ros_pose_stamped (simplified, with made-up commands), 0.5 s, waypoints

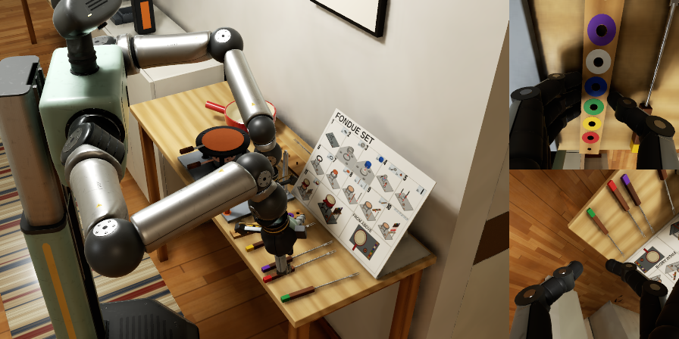R 482 -425 204, 25 23 -94, 30 90 30, 26, tips 0 -23 145, 23 102 129, 0 21 147, -23 103 129. L 498 -77 18, 0 -1 -100, 27 -96 1, 30, tips 0 25 145, 23 -22 146, 0 -23 146, -23 -23 147. Base. Camera 265 -1345 1135, 12 80 -59, 99 -16 -1
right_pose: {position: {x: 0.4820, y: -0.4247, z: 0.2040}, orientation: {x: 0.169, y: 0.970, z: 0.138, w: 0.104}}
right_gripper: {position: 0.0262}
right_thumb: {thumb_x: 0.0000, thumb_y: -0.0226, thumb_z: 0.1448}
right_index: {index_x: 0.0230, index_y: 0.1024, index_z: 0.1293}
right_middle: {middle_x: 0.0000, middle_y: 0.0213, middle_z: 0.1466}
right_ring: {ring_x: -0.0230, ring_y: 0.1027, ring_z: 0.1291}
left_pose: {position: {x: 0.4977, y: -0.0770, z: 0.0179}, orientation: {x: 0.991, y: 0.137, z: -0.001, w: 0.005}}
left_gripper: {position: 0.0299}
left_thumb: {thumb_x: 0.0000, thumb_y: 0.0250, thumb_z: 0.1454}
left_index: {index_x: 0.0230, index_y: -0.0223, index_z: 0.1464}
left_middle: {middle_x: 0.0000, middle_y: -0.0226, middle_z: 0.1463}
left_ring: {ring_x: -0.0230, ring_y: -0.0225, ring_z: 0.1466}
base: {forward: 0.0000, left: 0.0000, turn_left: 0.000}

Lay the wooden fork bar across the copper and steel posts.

right_pose: {position: {x: 0.4823, y: -0.4246, z: 0.2040}, orientation: {x: 0.169, y: 0.970, z: 0.138, w: 0.104}}
right_gripper: {position: 0.0261}
right_thumb: {thumb_x: 0.0000, thumb_y: -0.0227, thumb_z: 0.1448}
right_index: {index_x: 0.0230, index_y: 0.1020, index_z: 0.1303}
right_middle: {middle_x: 0.0000, middle_y: 0.0217, middle_z: 0.1466}
right_ring: {ring_x: -0.0230, ring_y: 0.1028, ring_z: 0.1293}
left_pose: {position: {x: 0.4973, y: -0.0758, z: 0.0275}, orientation: {x: 0.991, y: 0.137, z: -0.002, w: 0.004}}
left_gripper: {position: 0.0130}
left_thumb: {thumb_x: 0.0000, thumb_y: 0.0139, thumb_z: 0.1423}
left_index: {index_x: 0.0230, index_y: -0.0170, index_z: 0.1455}
left_middle: {middle_x: 0.0000, middle_y: -0.0177, middle_z: 0.1454}
left_ring: {ring_x: -0.0230, ring_y: -0.0162, ring_z: 0.1456}
base: {forward: -0.0001, left: -0.0001, turn_left: 0.000}
